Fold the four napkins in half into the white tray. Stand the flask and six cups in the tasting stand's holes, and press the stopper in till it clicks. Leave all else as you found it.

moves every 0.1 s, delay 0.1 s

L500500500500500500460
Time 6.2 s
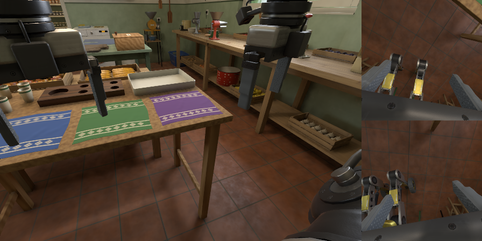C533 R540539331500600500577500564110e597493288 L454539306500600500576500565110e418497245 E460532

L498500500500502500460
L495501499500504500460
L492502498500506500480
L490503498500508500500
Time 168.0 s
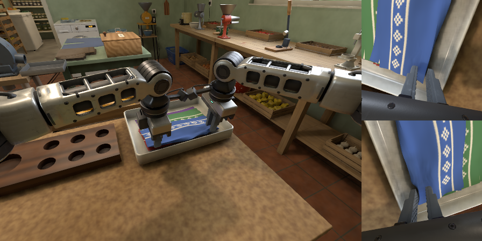C535 R524588366492598518461480590016e584535310 L481588347492598519539521410017e429537291 E488535

R502483496 L502483496
R502483495 L502483495
R501483494 L501483493
R500484492 L501484492499500500500
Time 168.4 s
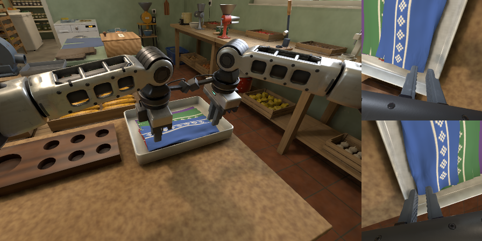C535 R525581364492598519461480590016e586532309 L482581345492598519539521410017e429534291 E488535

R500485491499500499500 L500485491e497490499
R500486490498500499500 L500486490499500499500e494491498
R500486489 L499487489498500499500e494493498
R500487489499500500500 L500487489e497493499
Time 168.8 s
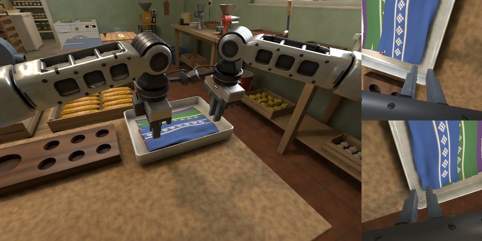C535 R525574360493598517461481590016e587530309 L482574341493598518539520410017e427530291 E488535

R500490491499500499500 L500490491499500500500
R499493494 L499493494499500500500
R499496497499500500500
R500499499 L500499499
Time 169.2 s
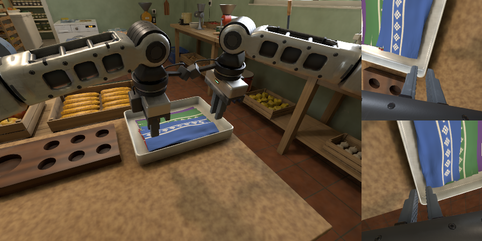C535 R524570356494598516461483590016e587528308 L482570337493598516539518410017e426528290 E488535

hold
hold
hold
B497500495
B491500485
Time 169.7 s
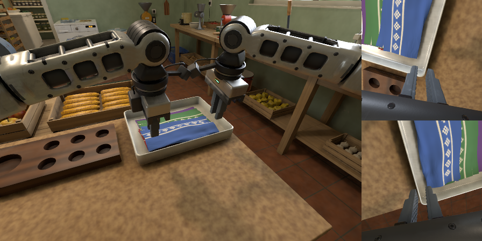C535 R525570356493599516461483590016e587528308 L482570337493598516539518410017e425528290 E488535

B483500474
L502499499 B477501464
R501499499 B471501455
B466502447
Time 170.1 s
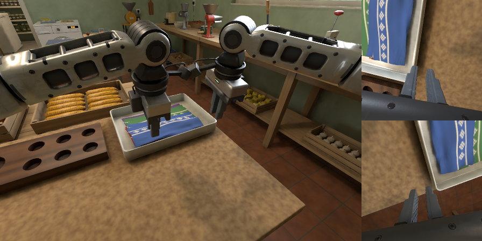C535 R525570356493599516461483590016e586528311 L482570337493598516539518410017e424528290 E488535

B462502439
R501500499 B458503432
R501500500 L501500500 B455503428
B452503424
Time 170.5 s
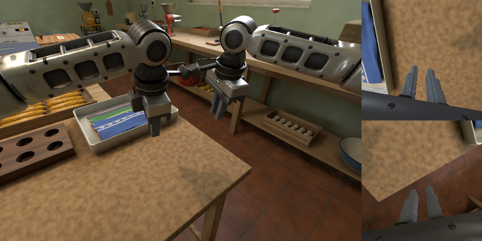C535 R525570356493599516461483590016e585528313 L482570337493598516539518410017e423528290 E488535

B451503422
B451504421
B451504422
B453504424
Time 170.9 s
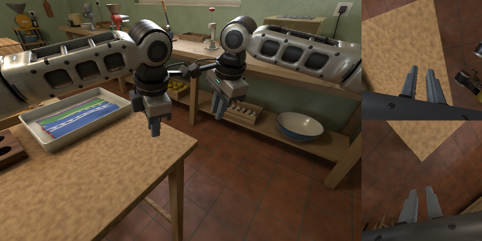C535 R525570356493599516461483590016e584528313 L482570337493598516539518410017e423528291 E488535

B455503428
B458503433
B462502440
L499500500 B467502447
